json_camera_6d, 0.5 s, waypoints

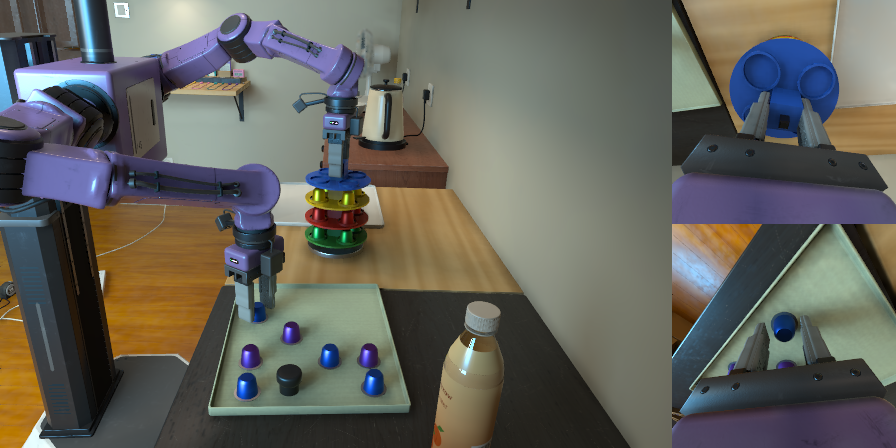R -136 142 848, -3 92 38, 55 -30 78, 42. L 6 -121 1073, -3 92 38, 28 -36 89, 38. Base. Camera 490, 3 -92 -38
{"right": {"position": [-0.136, 0.142, 0.848], "rotation": [-0.831, -0.238, 0.502, 0.555, -0.302, 0.775], "gripper": 0.042}, "left": {"position": [0.006, -0.121, 1.073], "rotation": [-0.961, -0.134, 0.243, 0.275, -0.357, 0.893], "gripper": 0.038}, "base": [0.000, 0.000, 0.000]}

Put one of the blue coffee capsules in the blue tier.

{"right": {"position": [-0.136, 0.142, 0.848], "rotation": [-0.831, -0.238, 0.502, 0.555, -0.302, 0.775], "gripper": 0.024}, "left": {"position": [0.006, -0.123, 1.072], "rotation": [-0.961, -0.134, 0.243, 0.275, -0.357, 0.893], "gripper": 0.056}, "base": [0.000, 0.000, 0.000]}
